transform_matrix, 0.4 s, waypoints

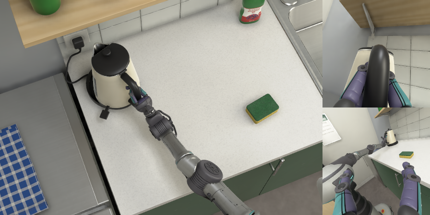R 361 -87 1122, -28 96 -7, 92 25 -29, 83, tips 0 -50 96, 8 49 97, -8 49 97. L 294 720 1098, 35 75 56, 88 -46 6, 0, tips 0 -13 89, 8 13 87, -8 17 86. Camera -338 330 2589, 37 17 -91, 40 -92 -1
right matrix: 0.257 0.924 -0.282 0.361 0.145 0.251 0.957 -0.087 0.955 -0.287 -0.070 1.122; gripper: 0.083; thumb: 0.000 -0.050 0.096; index: 0.008 0.049 0.097; middle: -0.008 0.049 0.097
left matrix: -0.306 0.883 0.354 0.294 -0.468 -0.464 0.752 0.720 0.829 0.064 0.556 1.098; gripper: 0.000; thumb: 0.000 -0.013 0.089; index: 0.008 0.013 0.087; middle: -0.008 0.017 0.086

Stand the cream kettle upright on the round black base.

right matrix: 0.256 0.925 -0.282 0.361 0.144 0.252 0.957 -0.088 0.956 -0.286 -0.069 1.121
left matrix: -0.317 0.883 0.347 0.292 -0.488 -0.466 0.738 0.716 0.813 0.065 0.578 1.099; thumb: 0.000 -0.022 0.083; index: 0.008 0.030 0.067; middle: -0.008 0.024 0.080
